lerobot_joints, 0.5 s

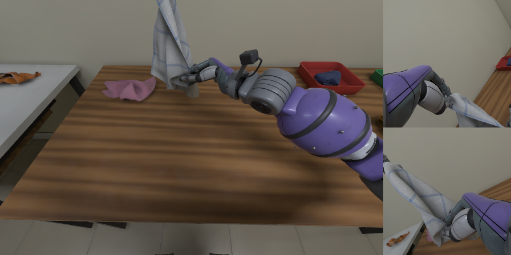R joints 78 43 -51 120 35 -38 108, 549 20 203, 12 94 -31, 99 -13 0, 0, tips 13 41 124, 22 50 126, 5 50 126, -13 47 121. L joints 135 47 -71 105 74 -59 34, 595 74 392, 39 -24 -89, -76 47 -46, 0, tips 17 -45 122, 21 -58 126, 6 -53 123, -13 -51 122. Torso joints 343. Base. Head 0 52. Camera 185 0 436, 62 0 -78, 0 -100 0
{"right_j1.pos": 77.9, "right_j2.pos": 42.6, "right_j3.pos": -51.4, "right_j4.pos": 120.1, "right_j5.pos": 35.0, "right_j6.pos": -37.7, "right_j7.pos": 107.8, "right_grip.pos": 0, "right_thumb_x.pos": 13.4, "right_thumb_y.pos": 41.4, "right_thumb_z.pos": 123.5, "right_index_x.pos": 22.2, "right_index_y.pos": 49.8, "right_index_z.pos": 125.5, "right_middle_x.pos": 4.8, "right_middle_y.pos": 50.3, "right_middle_z.pos": 125.8, "right_ring_x.pos": -12.9, "right_ring_y.pos": 47.1, "right_ring_z.pos": 121.3, "left_j1.pos": 135.3, "left_j2.pos": 46.5, "left_j3.pos": -71.0, "left_j4.pos": 104.5, "left_j5.pos": 73.6, "left_j6.pos": -58.9, "left_j7.pos": 33.7, "left_grip.pos": 0, "left_thumb_x.pos": 17.4, "left_thumb_y.pos": -44.8, "left_thumb_z.pos": 121.9, "left_index_x.pos": 21.5, "left_index_y.pos": -58.0, "left_index_z.pos": 125.7, "left_middle_x.pos": 5.6, "left_middle_y.pos": -52.6, "left_middle_z.pos": 123.5, "left_ring_x.pos": -12.8, "left_ring_y.pos": -50.5, "left_ring_z.pos": 121.9, "t1.pos": 343.2, "forward.pos": 0.0, "left.pos": 0.0, "turn_left.pos": 0.0, "pan.pos": 0.0, "tilt.pos": 51.7}

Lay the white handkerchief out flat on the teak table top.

{"right_j1.pos": 85.1, "right_j2.pos": 45.5, "right_j3.pos": -54.7, "right_j4.pos": 116.9, "right_j5.pos": 41.4, "right_j6.pos": -38.0, "right_j7.pos": 99.5, "right_grip.pos": 0, "right_thumb_x.pos": 21.7, "right_thumb_y.pos": 83.0, "right_thumb_z.pos": 97.0, "right_index_x.pos": 17.4, "right_index_y.pos": 22.5, "right_index_z.pos": 110.2, "right_middle_x.pos": 4.9, "right_middle_y.pos": 36.2, "right_middle_z.pos": 117.7, "right_ring_x.pos": -12.9, "right_ring_y.pos": 47.0, "right_ring_z.pos": 121.3, "left_j1.pos": 135.0, "left_j2.pos": 45.1, "left_j3.pos": -72.1, "left_j4.pos": 102.8, "left_j5.pos": 69.3, "left_j6.pos": -60.1, "left_j7.pos": 37.3, "left_grip.pos": 0, "left_thumb_x.pos": 21.1, "left_thumb_y.pos": -78.7, "left_thumb_z.pos": 99.5, "left_index_x.pos": 19.4, "left_index_y.pos": -30.9, "left_index_z.pos": 112.2, "left_middle_x.pos": 4.8, "left_middle_y.pos": -43.5, "left_middle_z.pos": 118.3, "left_ring_x.pos": -12.8, "left_ring_y.pos": -50.5, "left_ring_z.pos": 122.0, "t1.pos": 343.2, "forward.pos": 0.0, "left.pos": -0.2, "turn_left.pos": 0.0, "pan.pos": -0.1, "tilt.pos": 51.7}
